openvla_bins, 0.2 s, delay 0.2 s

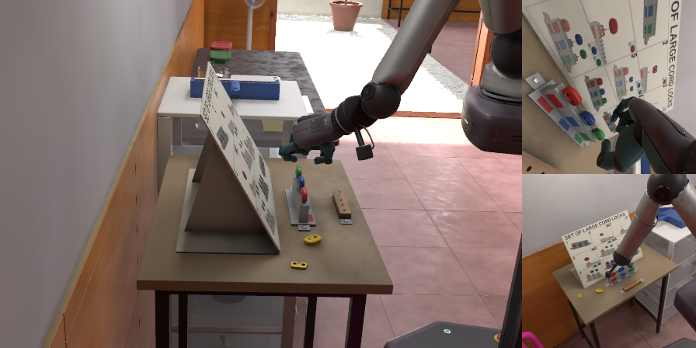R 93 -25 1433, -9 54 83, -100 -7 -7, 21, tips 16 22 107, 17 72 108, 7 43 74, -10 40 66, -22 39 60. Base. Camera 1373, 4 -93 -37

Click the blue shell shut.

131 118 133 126 125 132 56 128 128 128 128 128 128 128 128 128 128 128 128 128 128 128 128 128 128
